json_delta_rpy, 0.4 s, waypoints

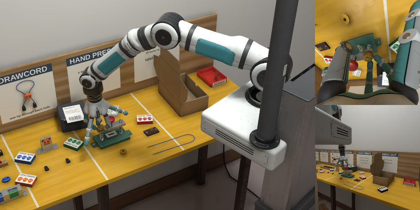R 666 238 95, -2 -10 -99, 100 6 -2, 37, tips 0 -23 146, 112 -36 130, 15 21 147, -11 28 147, -113 -36 129. Base. Camera -624 1204 1370, 57 -57 -59, -71 -71 0

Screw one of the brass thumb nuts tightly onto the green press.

{"arm": {"position": {"x": 9.2, "y": -11.0, "z": -1.7}, "rotation": {"roll": 0.0, "pitch": 1.4, "yaw": 7.0}, "grip": 0.20, "thumb": {"thumb_x": 0.0, "thumb_y": 5.9, "thumb_z": 1.2}, "index": {"index_x": 1.7, "index_y": -0.5, "index_z": -1.8}, "middle": {"middle_x": -0.1, "middle_y": -0.9, "middle_z": -0.6}, "ring": {"ring_x": -4.8, "ring_y": -7.9, "ring_z": -1.0}, "little": {"little_x": -0.3, "little_y": -0.4, "little_z": 0.0}}, "base": {"forward": -0.4, "left": 0.0, "turn_left": 0.0}}
